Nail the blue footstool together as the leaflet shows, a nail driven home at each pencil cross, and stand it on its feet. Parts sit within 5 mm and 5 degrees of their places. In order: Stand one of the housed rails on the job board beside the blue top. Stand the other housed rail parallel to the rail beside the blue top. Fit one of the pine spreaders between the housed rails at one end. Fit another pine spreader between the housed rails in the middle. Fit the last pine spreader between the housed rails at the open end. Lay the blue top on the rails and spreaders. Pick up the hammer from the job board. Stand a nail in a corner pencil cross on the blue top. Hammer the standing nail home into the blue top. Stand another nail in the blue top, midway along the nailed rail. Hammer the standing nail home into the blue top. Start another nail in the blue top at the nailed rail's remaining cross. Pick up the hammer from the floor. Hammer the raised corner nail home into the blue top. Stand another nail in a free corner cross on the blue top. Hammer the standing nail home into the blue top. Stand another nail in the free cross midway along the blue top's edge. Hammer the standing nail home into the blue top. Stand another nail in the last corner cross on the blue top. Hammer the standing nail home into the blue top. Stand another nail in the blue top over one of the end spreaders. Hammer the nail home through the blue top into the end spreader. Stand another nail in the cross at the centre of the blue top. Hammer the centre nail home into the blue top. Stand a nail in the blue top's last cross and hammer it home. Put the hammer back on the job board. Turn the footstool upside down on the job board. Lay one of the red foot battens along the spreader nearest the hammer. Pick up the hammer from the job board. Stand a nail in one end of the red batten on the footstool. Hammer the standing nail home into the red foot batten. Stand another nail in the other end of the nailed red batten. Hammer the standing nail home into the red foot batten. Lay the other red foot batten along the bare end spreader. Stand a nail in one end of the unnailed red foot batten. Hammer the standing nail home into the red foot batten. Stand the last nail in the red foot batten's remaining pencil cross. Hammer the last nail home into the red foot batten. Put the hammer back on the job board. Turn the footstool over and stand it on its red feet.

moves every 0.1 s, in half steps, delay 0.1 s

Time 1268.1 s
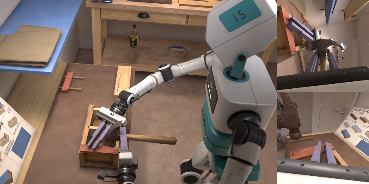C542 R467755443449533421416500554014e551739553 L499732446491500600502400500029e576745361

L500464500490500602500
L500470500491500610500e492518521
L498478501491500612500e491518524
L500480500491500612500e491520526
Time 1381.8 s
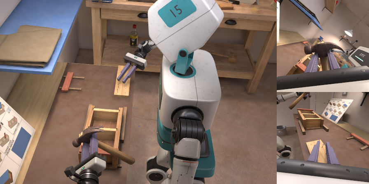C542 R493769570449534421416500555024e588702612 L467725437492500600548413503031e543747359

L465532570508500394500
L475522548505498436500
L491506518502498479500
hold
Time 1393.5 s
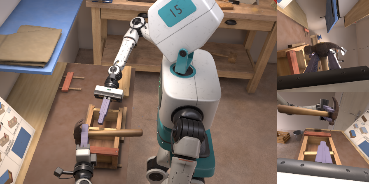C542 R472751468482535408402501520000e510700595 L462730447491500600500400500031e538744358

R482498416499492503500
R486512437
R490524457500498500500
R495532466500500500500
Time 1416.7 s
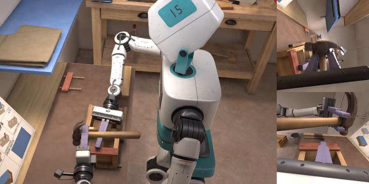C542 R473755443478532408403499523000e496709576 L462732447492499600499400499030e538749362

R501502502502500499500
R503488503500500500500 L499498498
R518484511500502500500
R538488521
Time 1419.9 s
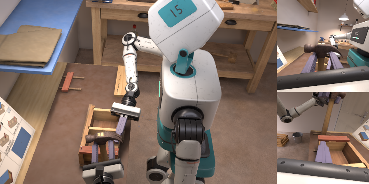C542 R492758453475532408403499526000e506717588 L481718428492500600596473508041e551757368

L500498500500500500460
L500498500500500500460
L498498501500500500460
L500498500502500499464
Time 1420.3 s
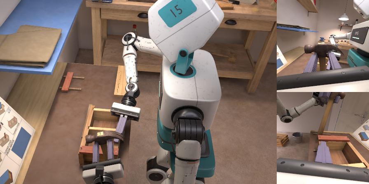C542 R492758453475532408403499526000e506717588 L481718429492500600596473508033e551757368

hold
L500500500500500500500
L497500503499500492500
L482510516504500453500
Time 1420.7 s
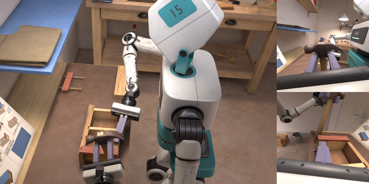C542 R492758453475532408403499526000e506717588 L481718429492500600595471508033e551757368

L467520529509500409500
L458528539509500390500
L451532545510500388500
L436544562510500388500
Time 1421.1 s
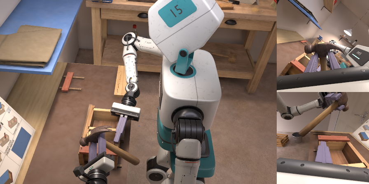C542 R492758453475532408403499526000e506717588 L473724437492500600549413503033e548751361

L424554572508500394500
L446538549504498434500
L480512517501498477500
L498500501
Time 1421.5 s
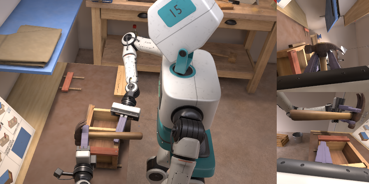C542 R492758453475532408403499526000e506717588 L462732447492500600500400500033e538749362

hold
L497490499505500503500
L496440495533500511500e496526528
L493400490557502515500e490550556
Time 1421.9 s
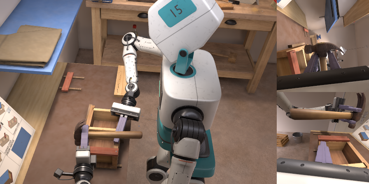C542 R492758453475532408403499526000e506717588 L462727447492489599504401490033e538752365

L495424491543502511500
L496496499512500498500
L489642518473500462500
L486734528452500440500e523482472
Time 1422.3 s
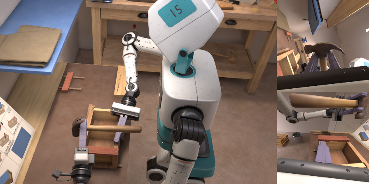C542 R492758453475532408403499526000e506717588 L460730447491480598497402480033e539756369

L497548505492500488500e508494491
L509356482525498540500e485508513
L509332481534500542500e478514522
L506444494510502512500e491500505
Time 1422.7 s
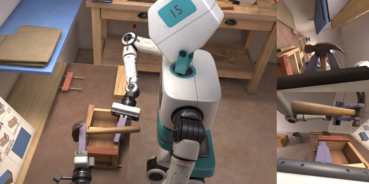C542 R492758453475531408403499526000e506717588 L461719446493472596507404472032e537756370

L493634517474500464500e519488481
L485732526453500439500e523484474
L497548503492500488500e507498496
L509356482527498540500e485510517
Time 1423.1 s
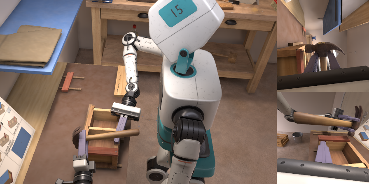C542 R493758453475532408403499526000e506717587 L460739448490487599490402486032e540755368

L506332479535500544500
L506444494508502512500
L493634517472500465500
L485730526453500439500e523482472
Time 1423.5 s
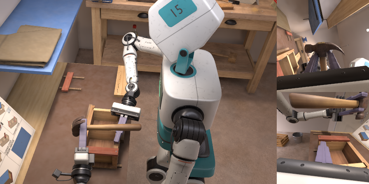C542 R492758454475532408403499526000e506717588 L460731448491481598497402481032e539755369

L499546503492500488500
L509354481527498540500
L505330477535500544500
L506444494509500514500
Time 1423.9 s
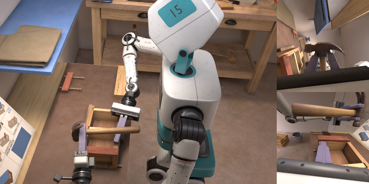C542 R492758453475532408403499526000e506717588 L461719446493471596507404472032e537757371

L493634517472500465500e520486477
L485732526453500439500e521480468
L497548503492500488500e506496494
L509354482527500540500e484510516
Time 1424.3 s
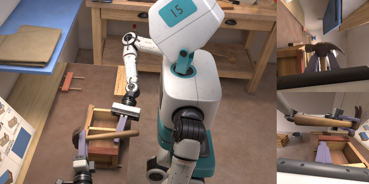C542 R492758453475532408403499526000e506717587 L460739448490487599490402486032e540755368

L508330479534500542500
L508444493508500512500
L493634517472500465500
L483732526453500439500e519482475
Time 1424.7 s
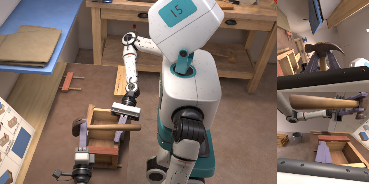C542 R492758454475532408403499526000e506717588 L460731448491481598496402481032e539755368

L497546503492500488500e506494494
L511354482526500542500e485508513
L508330479535500544500
L506444492508500512500
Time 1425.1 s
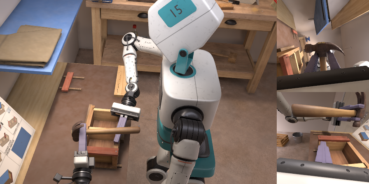C542 R492758453475532408403499526000e506717588 L461719446493471596507404472032e537756370

L492634515471500463500
L485732526453500439500
L497546505492500488500e506496494
L509354482526500542500e485504511
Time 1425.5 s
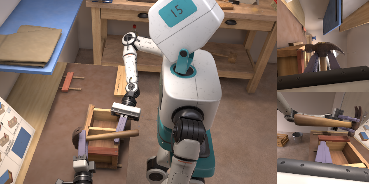C542 R492758453475532408403499526000e506717587 L460739448490488599489402487032e540755368

L508330479537500543500
L506444492511500513500
L493632517474500464500
L485730526453500439500e521484472
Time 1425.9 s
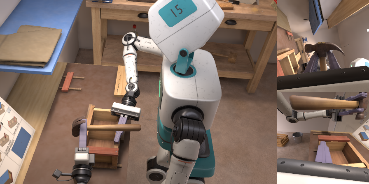C542 R492758454475532408403499526000e506717588 L460731448491481598496402481032e539755368

L497548505492500488500e506496492
L509354482527500540500e483508514
L507328477537500543500
L508444491511500513500
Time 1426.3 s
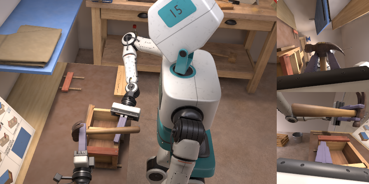C542 R492758453475532408403499526000e506717588 L461719446493473596506404473032e537756369

L492632515475500466500
L483732526454500441500e520484477
L497546503492500488500e506496494
L511362482521500540500e488504508
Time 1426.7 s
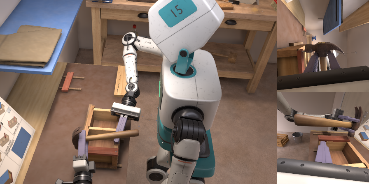C542 R492758453475532408403499526000e506717587 L460739448490488599489402487032e540754367

L512382484503502535500e488482483
L513514500459500503500e498446446
L506558505462498491500
L500524500486498496500
